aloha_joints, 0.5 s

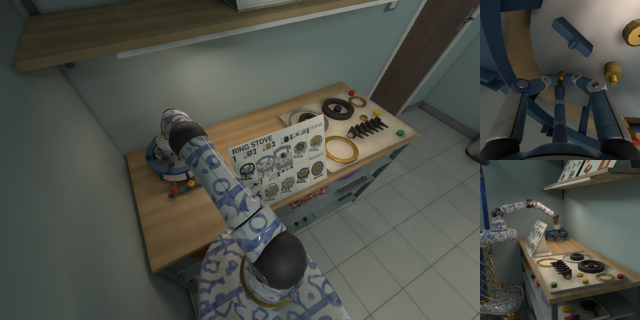R joints -14 70 -16 55 47 49 155, 720 159 846, 20 35 -92, -97 -6 -23, 9, tips 0 -14 146, 12 6 146, -10 5 145. Torso joints 581. Base. Camera 7 117 1599, 55 -28 -79, -46 -89 0
[-0.246, 1.221, -0.286, 0.966, 0.813, 0.858, 2.705, 0.07, 0.000, -0.014, 0.146, 0.012, 0.006, 0.146, -0.010, 0.005, 0.145, 0.581, 0.000, 0.000, 0.000]

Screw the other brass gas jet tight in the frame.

[-0.244, 1.216, -0.292, 0.964, 0.808, 0.868, 2.708, 0.14, 0.000, -0.019, 0.146, 0.014, 0.007, 0.145, -0.016, 0.010, 0.147, 0.581, 0.000, 0.000, 0.000]
